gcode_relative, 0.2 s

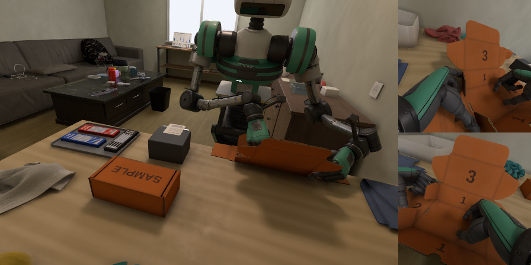R 435 135 18, 0 43 -90, 100 1 0, 18, tips 15 24 125, 15 70 126, 6 44 74, -10 40 66, -21 39 60. L 472 261 27, -7 -81 -59, -99 11 -3, 90, tips 13 31 114, 15 -105 123, 6 -44 74, -10 -40 66, -21 -39 60. Base. Camera 1093 17 412, -86 -19 -46, -26 96 8

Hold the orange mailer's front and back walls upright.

T1 G91 G1 X0.0 Y0.0 Z0.0 A0.0 B0.0 C0.0 S18.0
T1 M100 (thumb) -0.3 -0.7 -1.0
T2 G91 G1 X-10.0 Y-1.5 Z1.4 A-2.5 B0.7 C-5.4 S90.2
